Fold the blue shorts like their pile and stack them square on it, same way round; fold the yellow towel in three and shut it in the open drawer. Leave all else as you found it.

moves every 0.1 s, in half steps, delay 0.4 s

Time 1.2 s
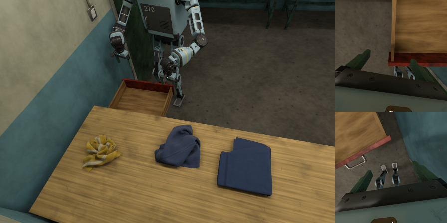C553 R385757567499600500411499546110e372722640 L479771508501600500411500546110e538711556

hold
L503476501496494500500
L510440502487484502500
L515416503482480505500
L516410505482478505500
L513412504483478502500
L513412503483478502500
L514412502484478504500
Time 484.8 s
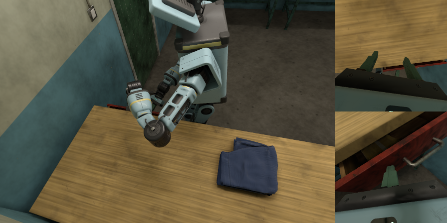C553 R438794463446557438424499565000e514740555 L436732413492599488418500558071e473676349

R498500479495488503500
R498500479495486503500
R500500478495486503500
R500500478495488503500
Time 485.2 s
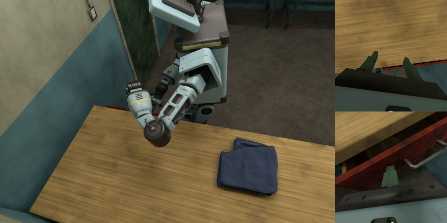C553 R438794460451554431419500558000e507738557 L436732413492599488418500557071e473676349

R500500478495488503500
R501500479495486503500
R501500479496488502500
R502500477
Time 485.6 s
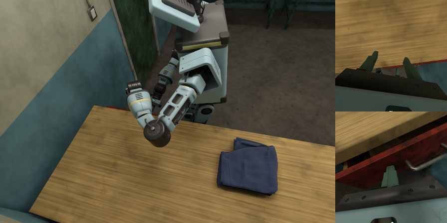C553 R437794458457550425414500550000e498734558 L436732413492599488418500557071e473676349

R502500477
R502500479
R502500479
R502500479
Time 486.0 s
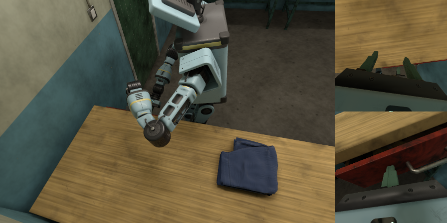C553 R436794456462547420410500543000e489730558 L436732413492599488418500558071e473676349

R502500479
R502500479
R502500479
R502500479
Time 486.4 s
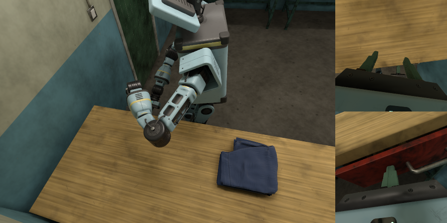C553 R435794453462547420410500543000e488730556 L436732413492599488418500558071e473676349

R502500479
R502500479
R502500479
R502500479
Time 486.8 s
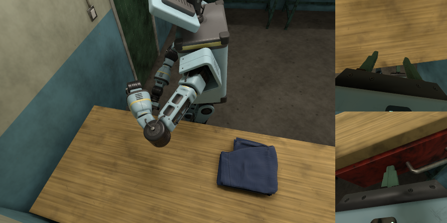C553 R435794451462547420410500543000e487730553 L436732413492599488418500558071e473676349

R502500474
R499500498500500500500
hold
hold
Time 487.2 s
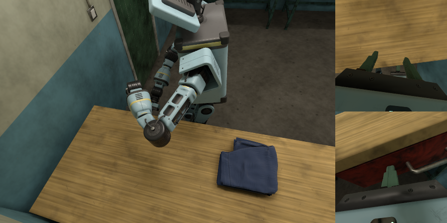C553 R434794449462547420410500543000e487730551 L436732413492599488418500558071e473676349

hold
hold
hold
hold
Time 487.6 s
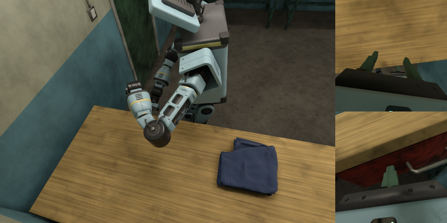C553 R434794449462547420410500543000e487730552 L436732412492599489418500557071e473676349

R500500496
R498500492
R497500490
R498500487
R496500484
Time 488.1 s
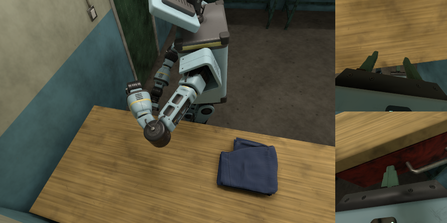C553 R434794449462547420410500543000e487730552 L436732413492599488418500557071e473676349

R495500482
R496500479
R495500478
R493500474
R499500498
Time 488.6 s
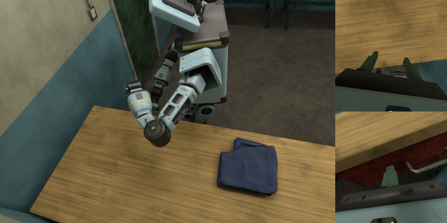C553 R434794449462547420410500543000e487730551 L436731413492599488418500558071e473676349

hold
hold
R498502496
hold
hold
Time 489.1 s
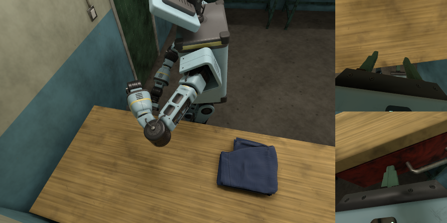C553 R434794449462547420410500543000e487730552 L436732413492599488418500557071e473676349

R506498515500500500510
R511494535500500500520
R516494548
R517488550502500499523
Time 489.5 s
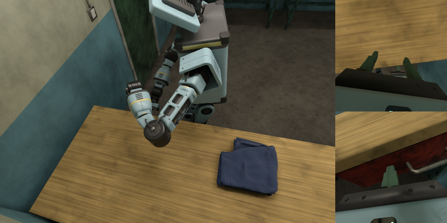C553 R434794449462547420410500543000e487730552 L436731413492599488418500557071e473676349

R520474557505500497500
R524458564510500497532
R528452567512500496500
R528450567512500494531
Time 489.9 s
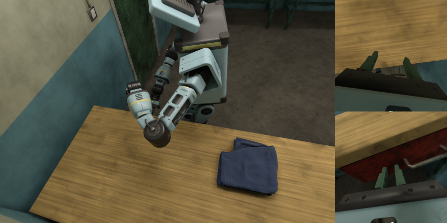C553 R436792455462547420410500543020e489730558 L436732413492599489418500557071e473676349

R526450568512500494500
R526450568512500494531
R528450567512500492500
R525452561511498495500
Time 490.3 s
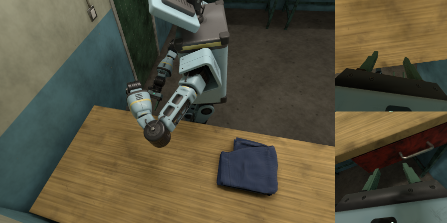C553 R441784469463553424410499543065e494727575 L436732413492599489418500558071e473676349

R513470538505498497500
R504492512
hold
hold
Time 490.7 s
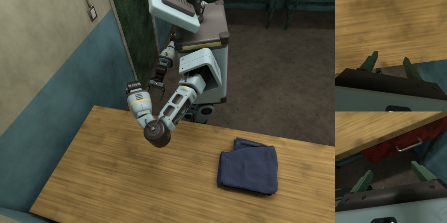C553 R447773484466562429410500543110e498719590 L436732413492599489418500557071e473676349

hold
hold
hold
hold
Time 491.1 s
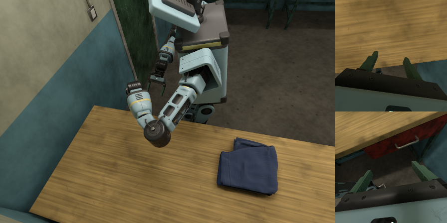C553 R449769489467564431410500543110e498715595 L436732413492599489418500557071e473676349

hold
hold
hold
hold
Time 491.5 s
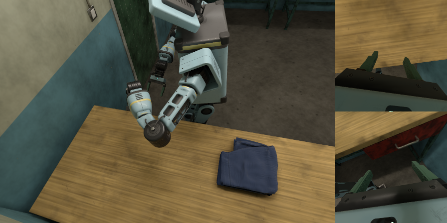C553 R449769489467564431410500543110e498715595 L436732413492599489418500558071e473676349

hold
hold
hold
hold
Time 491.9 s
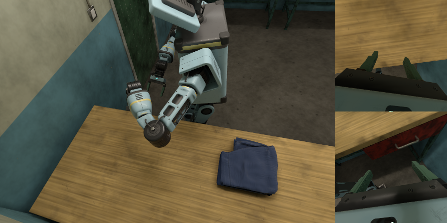C553 R449769489467564431410500543110e498715595 L436732413492599489418500558071e473676349

done
